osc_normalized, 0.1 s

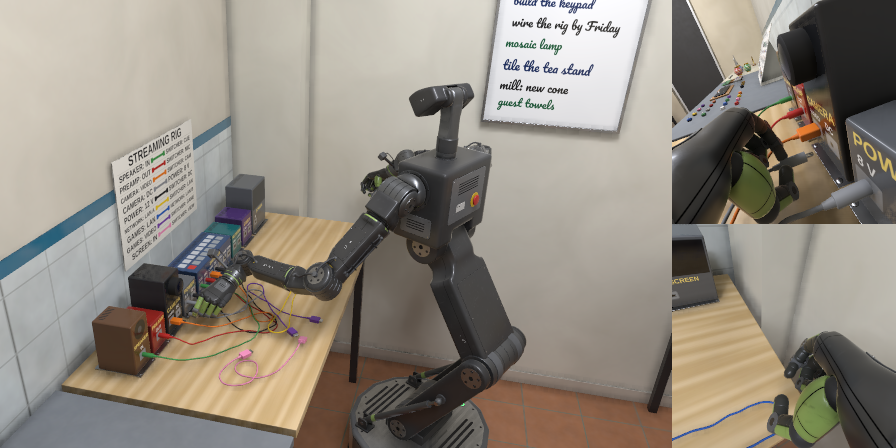R 469 -207 958, 13 45 -88, 95 -31 -2, 11, tips 17 29 106, 17 65 108, 6 44 74, -10 41 66, -21 39 59. L 403 672 837, 18 53 -83, 44 -80 -42, 1, tips 18 -34 106, 19 -55 108, 7 -45 62, -10 -43 55, -22 -42 50. Base. Camera -831 1526 1826, 58 -70 -42, -76 -65 4

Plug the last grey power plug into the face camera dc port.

[0.000, 0.000, 0.000, 0.000, 0.000, 0.000, 0.76, 0.000, 0.000, 0.000, 0.000, 0.000, 0.000, 0.000, 0.000, 0.000, 0.000, 0.000, 0.000, 0.000, 0.000, 0.000, 0.012, 0.013, -0.002, 0.000, 0.000, 0.000, 1.00, 0.000, 0.000, 0.000, 0.000, 0.000, 0.000, 0.000, 0.000, 0.000, 0.000, 0.000, 0.000, 0.000, 0.000, 0.000, 0.000, 0.000, 0.000]
